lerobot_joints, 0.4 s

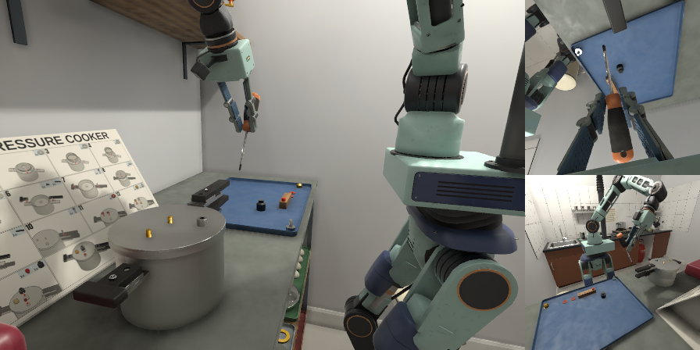R joints -67 38 -59 97 3 74 -76, 454 66 1092, -10 -50 -86, 99 -10 -5, 26. Torso joints 401. Base. Camera 235 719 1124, 25 -94 -23, -97 -26 2
{"j1.pos": -66.7, "j2.pos": 37.6, "j3.pos": -59.4, "j4.pos": 97.3, "j5.pos": 3.2, "j6.pos": 73.5, "j7.pos": -76.4, "grip.pos": 19, "t1.pos": 400.7, "forward.pos": 0.0, "left.pos": 0.0, "turn_left.pos": 0.0}

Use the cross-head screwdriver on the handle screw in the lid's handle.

{"j1.pos": -55.7, "j2.pos": 26.1, "j3.pos": -58.6, "j4.pos": 115.0, "j5.pos": 6.9, "j6.pos": 54.2, "j7.pos": -92.1, "grip.pos": 0, "t1.pos": 400.6, "forward.pos": 0.0, "left.pos": 0.0, "turn_left.pos": 0.0}
